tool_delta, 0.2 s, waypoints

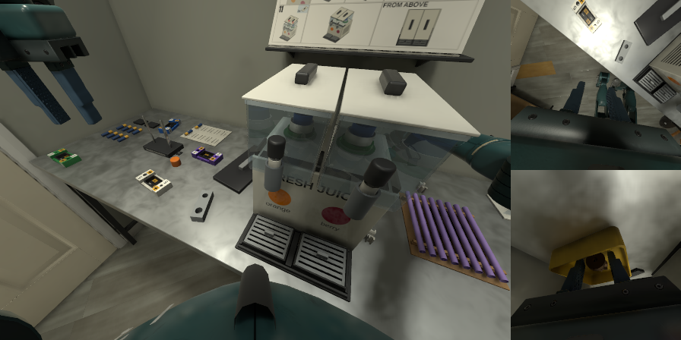R 400 412 521, -47 84 28, -52 0 -86, 42. L -277 108 251, 0 100 2, 100 0 0, 40. Base. Head 0 41. Camera 428, 0 66 75, 100 0 0

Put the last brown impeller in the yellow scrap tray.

R496500493 B500500500 E500500
